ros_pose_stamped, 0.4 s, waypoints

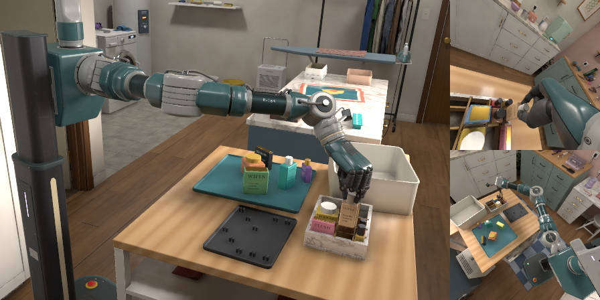R 190 -865 156, -3 -6 -100, -18 -98 7, 4, tips 15 33 124, 16 59 126, 7 45 63, -10 43 56, -22 42 51. Base. Camera -724 -1141 618, 76 54 -37, 59 -80 4
pose: {position: {x: 0.1899, y: -0.8652, z: 0.1564}, orientation: {x: 0.995, y: -0.090, z: -0.012, w: 0.032}}
gripper: {position: 0.0044}
thumb: {thumb_x: 0.0151, thumb_y: 0.0328, thumb_z: 0.1242}
index: {index_x: 0.0156, index_y: 0.0589, index_z: 0.1258}
middle: {middle_x: 0.0066, middle_y: 0.0454, middle_z: 0.0632}
ring: {ring_x: -0.0100, ring_y: 0.0431, ring_z: 0.0560}
little: {little_x: -0.0220, little_y: 0.0421, little_z: 0.0510}
base: {forward: 0.0000, left: 0.0000, turn_left: 0.000}

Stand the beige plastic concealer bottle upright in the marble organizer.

pose: {position: {x: 0.1895, y: -0.8652, z: 0.1301}, orientation: {x: 0.996, y: -0.089, z: -0.012, w: 0.030}}
gripper: {position: 0.0000}
thumb: {thumb_x: 0.0170, thumb_y: 0.0520, thumb_z: 0.1178}
index: {index_x: 0.0189, index_y: 0.0404, index_z: 0.1188}
middle: {middle_x: 0.0066, middle_y: 0.0450, middle_z: 0.0633}
ring: {ring_x: -0.0102, ring_y: 0.0425, ring_z: 0.0562}
little: {little_x: -0.0216, little_y: 0.0422, little_z: 0.0511}
base: {forward: -0.0001, left: 0.0000, turn_left: 0.000}
